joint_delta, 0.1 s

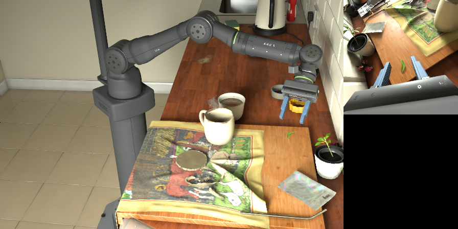R joints -28 70 25 -50 90 -84, 780 207 78, 32 -70 -64, -91 -41 0, 56. Camera 1564 -779 849, -71 47 -52, 58 81 -6

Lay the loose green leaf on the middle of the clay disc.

R501499503500498502497
